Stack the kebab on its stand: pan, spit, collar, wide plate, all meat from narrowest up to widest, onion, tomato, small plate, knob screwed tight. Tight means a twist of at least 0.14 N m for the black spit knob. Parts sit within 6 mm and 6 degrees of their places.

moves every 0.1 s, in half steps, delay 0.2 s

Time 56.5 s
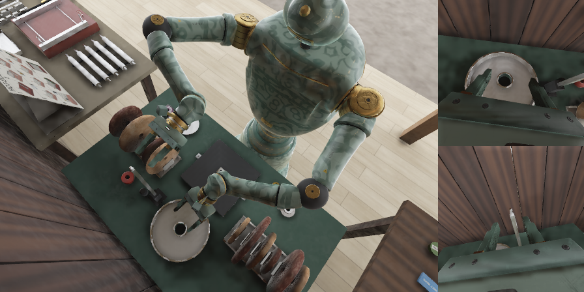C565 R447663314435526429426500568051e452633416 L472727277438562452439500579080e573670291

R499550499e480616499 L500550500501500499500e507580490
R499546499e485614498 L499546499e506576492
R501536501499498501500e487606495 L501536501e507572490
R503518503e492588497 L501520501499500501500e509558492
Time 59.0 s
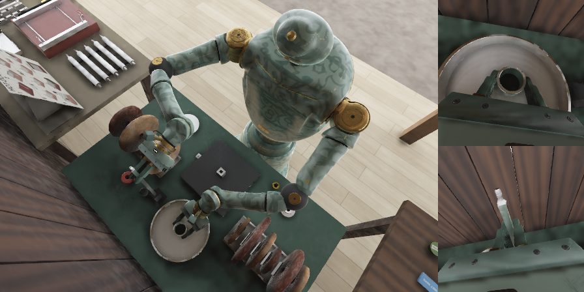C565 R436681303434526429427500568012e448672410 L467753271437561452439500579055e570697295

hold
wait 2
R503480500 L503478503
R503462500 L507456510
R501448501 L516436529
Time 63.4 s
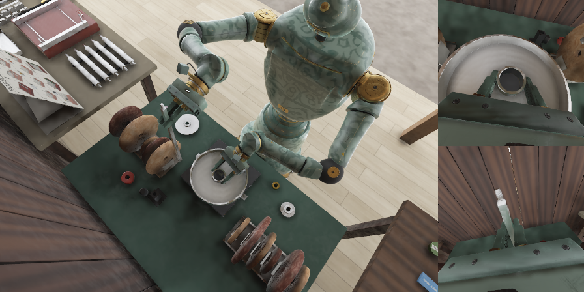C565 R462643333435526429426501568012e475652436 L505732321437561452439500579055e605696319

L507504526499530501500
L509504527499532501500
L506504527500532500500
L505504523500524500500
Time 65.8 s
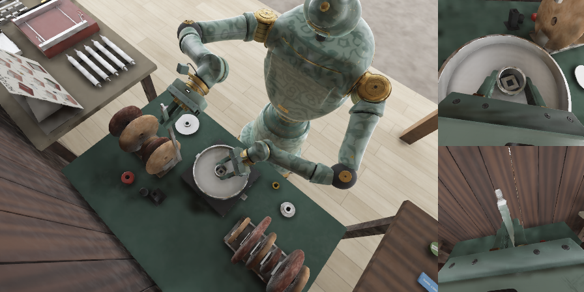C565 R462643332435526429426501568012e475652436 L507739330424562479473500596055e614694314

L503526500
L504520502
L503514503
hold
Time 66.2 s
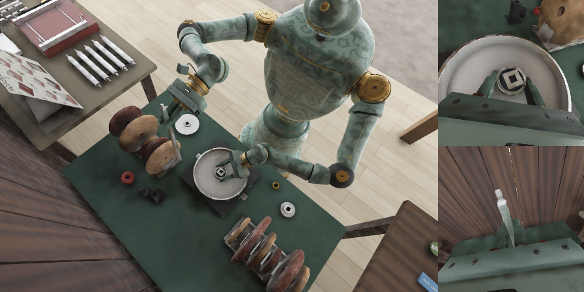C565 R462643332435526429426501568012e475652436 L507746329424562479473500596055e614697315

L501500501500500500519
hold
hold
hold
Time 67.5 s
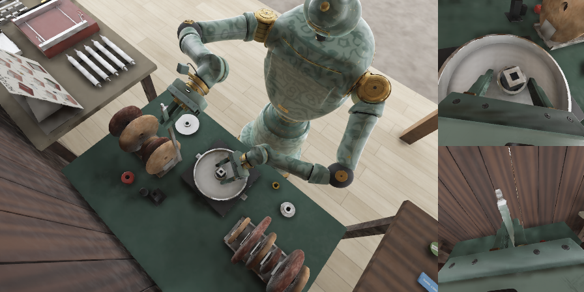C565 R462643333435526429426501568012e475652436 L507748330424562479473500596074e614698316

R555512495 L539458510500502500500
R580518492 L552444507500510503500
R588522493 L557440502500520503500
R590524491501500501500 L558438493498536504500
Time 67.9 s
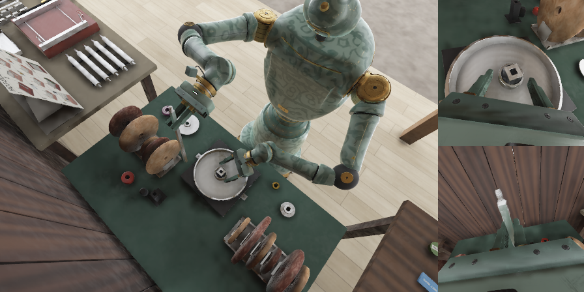C565 R470646332435525429426501568012e476653434 L512742331424561480475500597074e617697314

R590524491 L557438486500548506500
R590524491 L549448488500544506500
R590526491 L537458490500532506500
R580530492 L519474494501518504500
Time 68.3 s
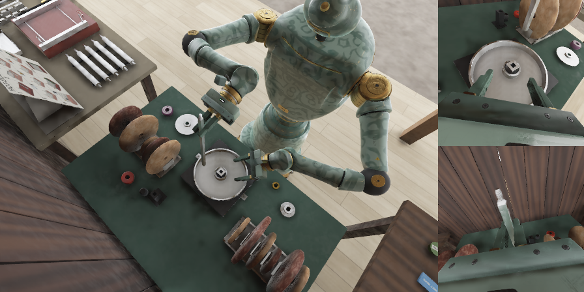C565 R489651330435525428426500567012e480654425 L525730329419559501502500600074e633683306

R563534494 L506488497
R538540497 L501498499500502500500
R520538501 L501498501
R510524502
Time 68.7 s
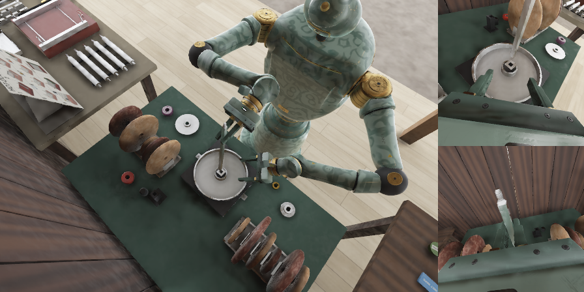C565 R504659328435525428426500567012e487657415 L528726328419557511513500599074e639673304

R504506502503500500500
hold
hold
R500498503
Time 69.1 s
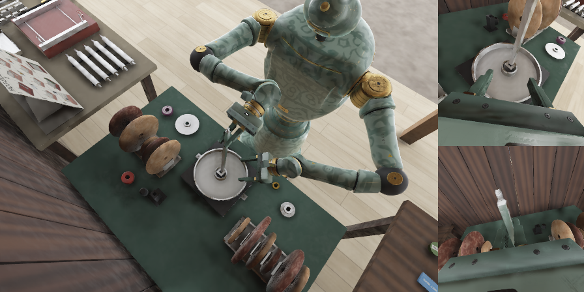C565 R506663328435526429426500567012e488660413 L528726328419557511513500599074e639673304

hold
hold
R501496501
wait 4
R504496502
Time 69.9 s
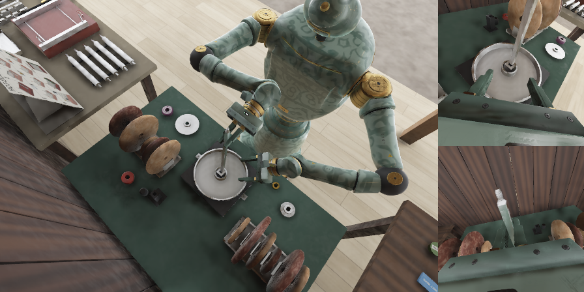C565 R505663328435526429426500567012e488660413 L528726328419557511513500599074e639673304

hold
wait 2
R497496500
R492496497500502497500
R490496495
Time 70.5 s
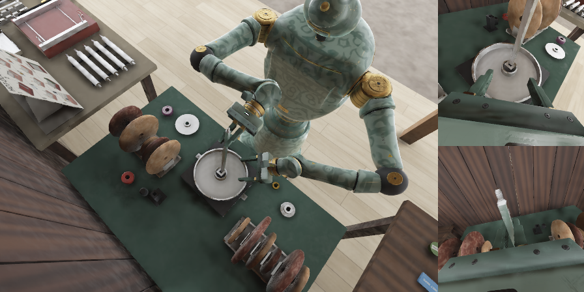C565 R506663328435526429426500567012e488660413 L528726328419557511513500599074e639673304

R493496495501500499500
hold
R500498503
R500506503
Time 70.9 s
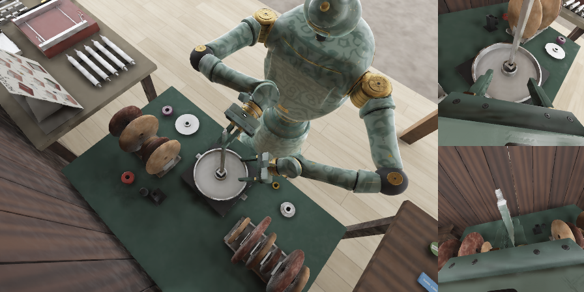C565 R504663326435528429427500568012e488660413 L528726328419557511513500599074e639673304

R500512503
R501508501
hold
hold
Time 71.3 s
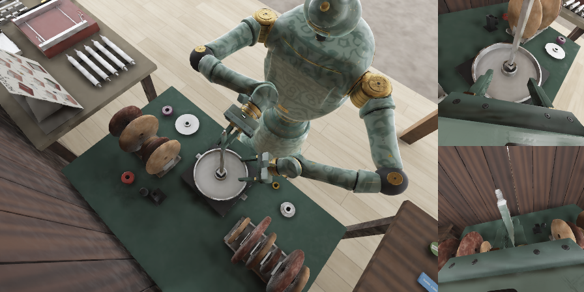C565 R503665326435528429426500568012e487661414 L528726328419557511513500599074e639673304

hold
hold
R501512501
R501528501
R500534503
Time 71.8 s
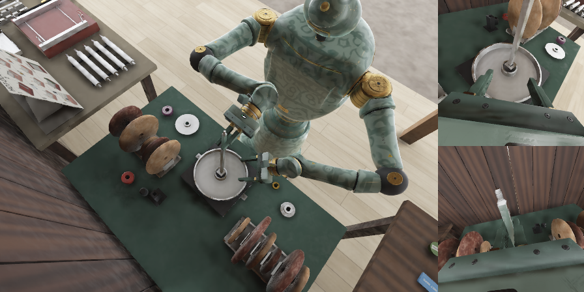C565 R503665326435528429426500568012e488661413 L528726328419557511513500599074e639673304

R500546500
R499552496
R499546496 L497502497
R500534497
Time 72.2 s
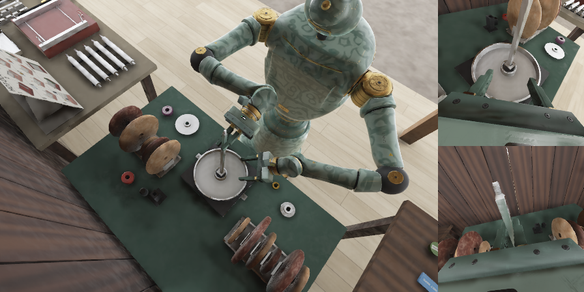C565 R504669327435526429427501568012e487664414 L528726329419557511513500599074e639673304

R500528497506498497528
hold
hold
hold
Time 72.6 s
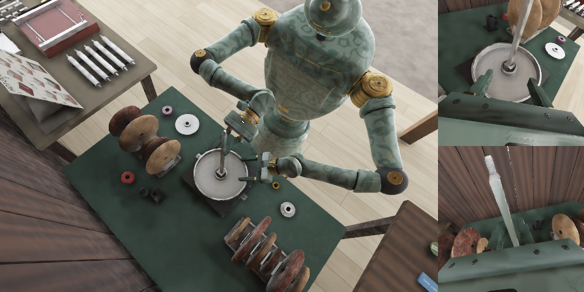C565 R503675327435528429426500567040e487666414 L528726328419557511513500599074e638673304

hold
hold
hold
hold
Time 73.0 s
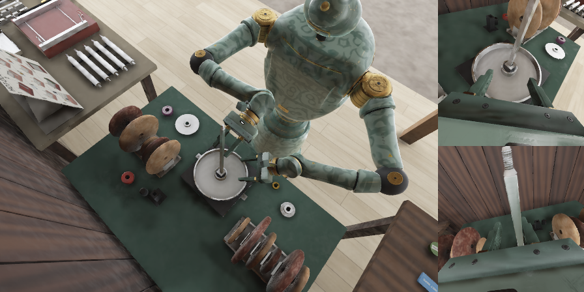C565 R503675326435528429426500567040e487666414 L528726328419557511513500599074e639673304

R519492521 L528508498500492500482
R534486540 L560518494500484500500
R532494552 L587526491500478500500
R517510560501500499500e485514519 L604532489500472500500
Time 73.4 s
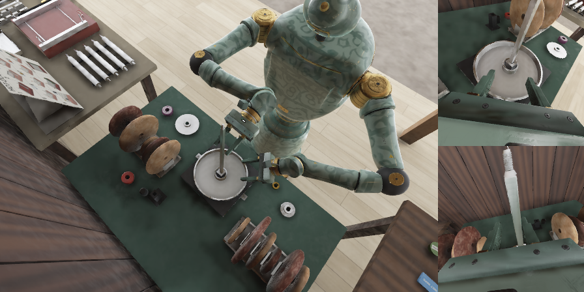C565 R506674329436528429426500567040e487666414 L532727328418557507509500600056e641674304

R486538567504498496500 L610536486500470500500
R457564572507496496500 L610536486500468500500
R444578575507494496500 L611536488500468500500
R443578577507496496522 L607532489500472500500
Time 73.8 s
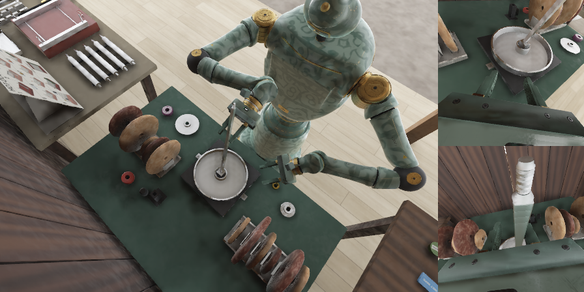C565 R507679343437531428425500566040e483670419 L555734325419557490488500599056e662682309

R444578575507496496500 L588528490500476500500
R444580575509494495500 L564522493500482500500
R446580577509494495500e480500624 L534512496500490500500
R449578577509494495500
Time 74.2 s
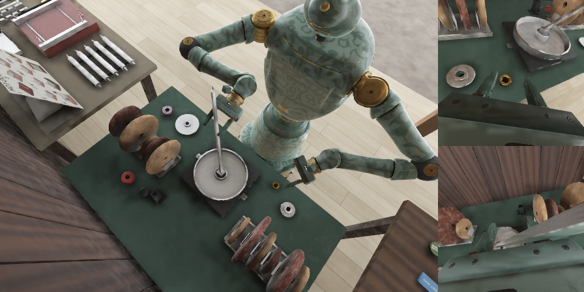C565 R495695359441536427422499562062e474675443 L575740323422557475469500595056e680680318

R451578580509492495500
R453574581510492493500
R453590594520490492500
R447602602533490497500
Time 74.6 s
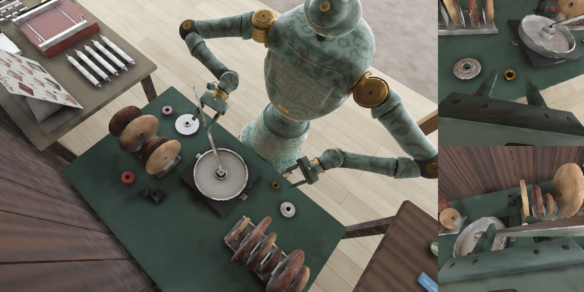C565 R484710374448538424419504558067e472676470 L578741322423557473467500594056e683679320

R448590591534488502500 L499500501
R455594590538488503500
R456600589543488512500
R496498498501498501500
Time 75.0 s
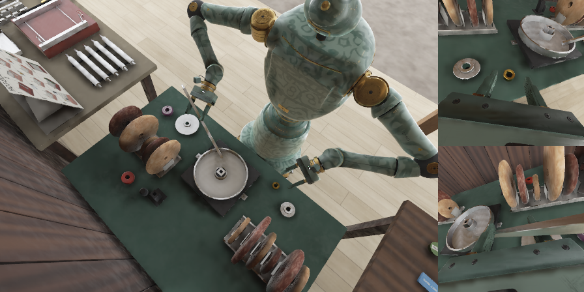C565 R476724391460544419415515550072e478672497 L578741323423557473467500594056e683679320

R496502501500500500500 B500500500
hold
R497492497515498508506
hold
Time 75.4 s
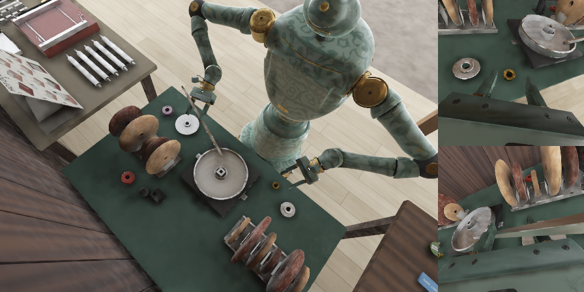C565 R476725392460539417417523550063e480673500 L578741323423557473467500594056e683679319

hold
hold
hold
hold
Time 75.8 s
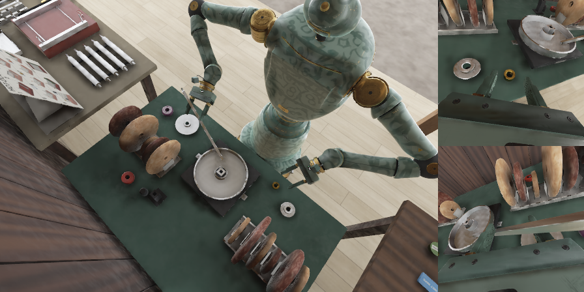C565 R476725391460543419416518551072e480672499 L578741323423557473467500594056e683679320

hold
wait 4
R499498499499504499500
R497494497492510491500
R496488496485514487500
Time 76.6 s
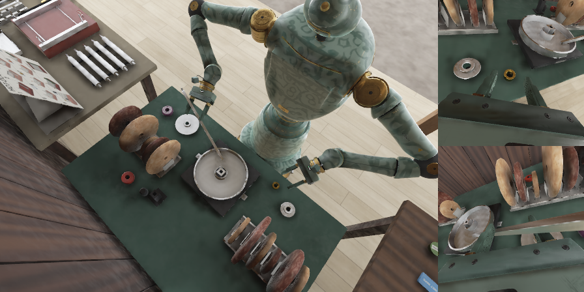C565 R476725391460543419416518551072e480672499 L578741322423557473467500594056e683679320

R496486496480516484500
R494484497478518482500
R494484497477520481500
R492484497477520481500
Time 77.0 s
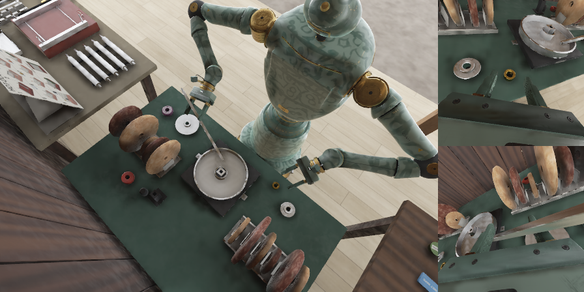C565 R475723390457538418423532556072e479673498 L578741322423557473467500594056e683679320

R493486498477518481500
R492486500475518482500
R492486500475520482500
R490486501477520481500
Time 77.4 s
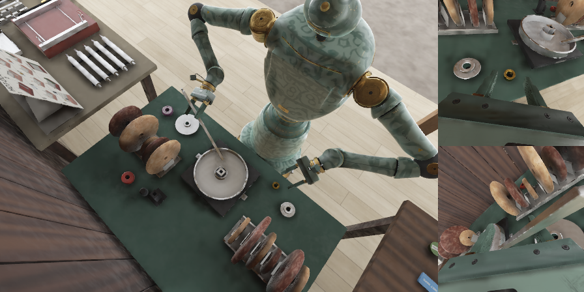C565 R473720390450531419438553558072e479675497 L578741322423557473467500594056e683679320

R490486501477518481500
R490486504477518481500
R490490504478518482500
R490490504481516485500
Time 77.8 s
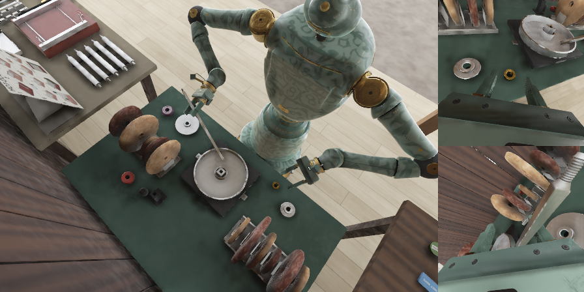C565 R471717390443524422455571554072e479678495 L578741322423557473467500594056e683679320

R493492504485514487500
R496494504490508492500
hold
R500498500500502500500
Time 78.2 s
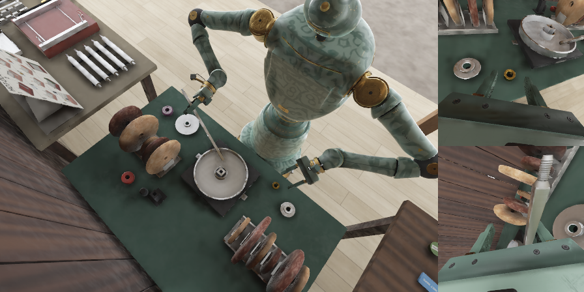C565 R469715390436520426471584547072e479680494 L578741322423557473467500594056e683679320

hold
R501498501500500500460
R501498501500500500460
R501498501500500500460
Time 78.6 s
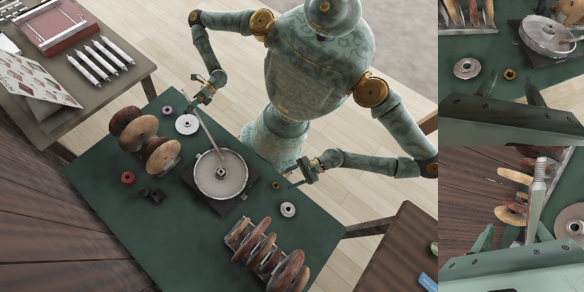C565 R469715390435519426473585546072e479681494 L578741322423557473467500594056e683679320

R501498499500500500466
hold
hold
hold
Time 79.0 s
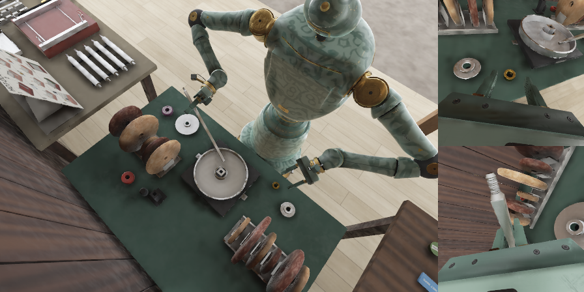C565 R469715390435519426473585545013e479681494 L578741322423557473467500594056e683679320

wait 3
R500500500
hold
R500500500
hold
hold
R499486490507496505500
R497470476511490509500
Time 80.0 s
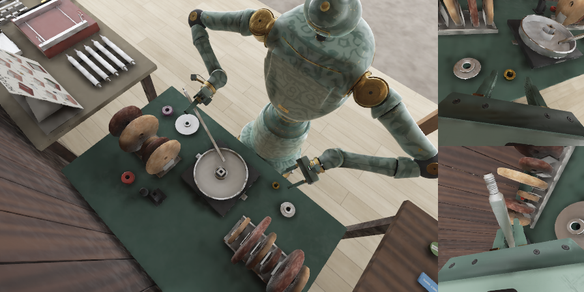C565 R469715390436519426474586545013e479681494 L578741322423557473467500594056e683679320

R500456465515488513500
R505446458518486516500e486478472
R515438451520484522500
R524434446523484525500 L497498500
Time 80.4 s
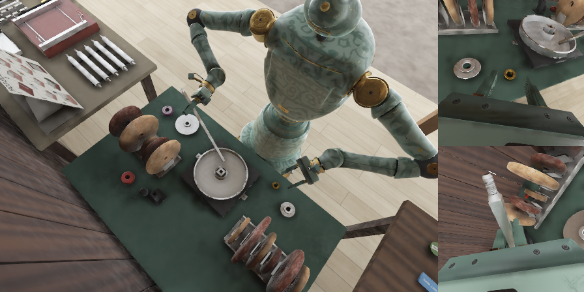C565 R469708384440521423465580549012e478679492 L578741322423557473467500594056e683679320

R532436443522488524500 L481492503500506500500
R536440445522490524500 L460486507500512500500
R543442447519490523500 L443482509500516500500
R548444448517492522500 L435478508500518500500
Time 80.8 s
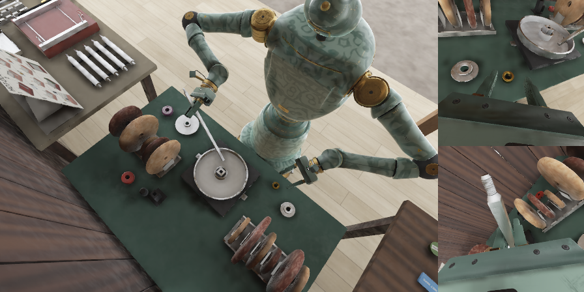C565 R474695372443524421446562557012e474675482 L575740323422557475469500595056e682679319

R550446448517494522500e492476405 L429474508500520500500
R552446447517496522500 L425472509500520500500
R553448446516496521500 L420472511500522500500
R552452441518498519500 L422474512500522500500
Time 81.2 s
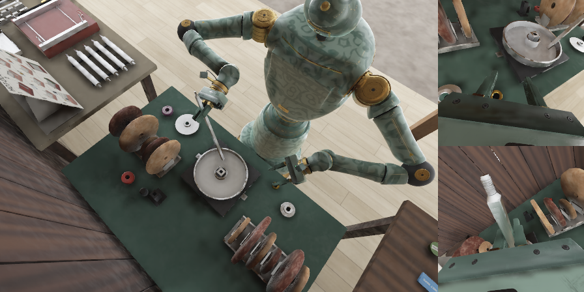C565 R484684361443526422433541562012e471671463 L560736324420558486483500599056e672682314

R547452438518498519500 L423472511499522501500
R544454435516498518500 L426472511499520501500
R538460432513500515500 L430474510500520500500
R532472428512500513500e539466418 L439478507500518500500
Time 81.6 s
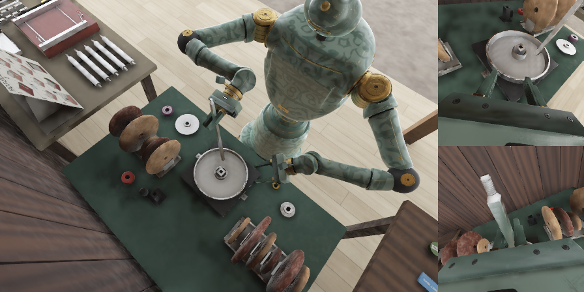C565 R494674347440528425427520566012e474665440 L543731326418557499499501600056e656682308

R525482426512498513500 L449480506500514500500
R519492431512498510500 L462486505500510500500
R514500444508500506500 L479490503500506500500
R509504457505500506500 L494494503
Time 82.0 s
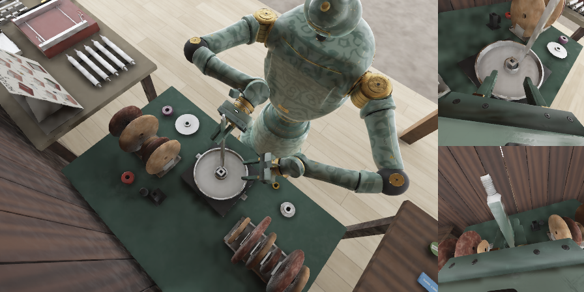C565 R500669331436529428426504567012e482658422 L530727328419557509511500599056e642676304

R506504471
R502504485501498501500
R500502494
hold
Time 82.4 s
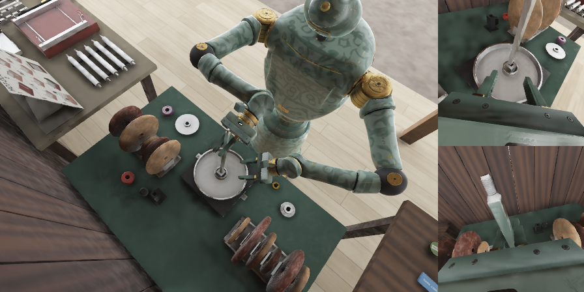C565 R501670322435529430426499568012e488657413 L528726328419557511513500599056e639674304

hold
R500496503503500500500
hold
hold
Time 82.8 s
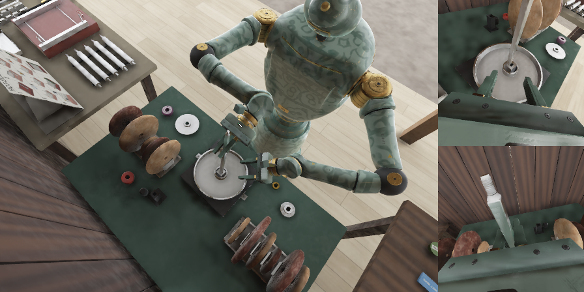C565 R501671322436529429426499567012e488657413 L528726328419557510513500599056e639674304

R503498503
hold
R501498501
hold
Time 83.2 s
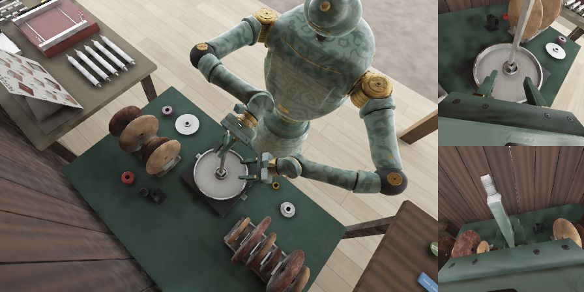C565 R501670322435530430426498567012e488657413 L528726328419558510513500599056e639674304

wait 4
R503496503
hold
hold
hold
R497500506499500499500
R494502511499500496500
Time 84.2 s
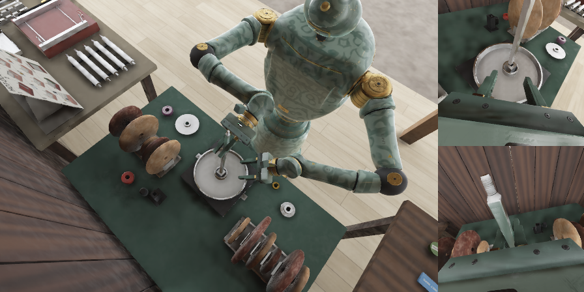C565 R501670322435530430426498567012e488657413 L528726328419558510513500599056e639674304

R495502510
hold
hold
hold
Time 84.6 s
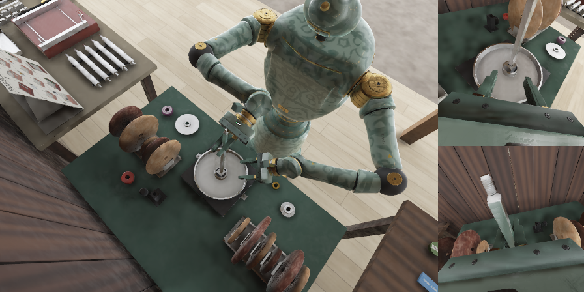C565 R500671323436531429426500567012e487658414 L528726328419558510513500599056e639674304

hold
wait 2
R501500501
R501504501
R501508501
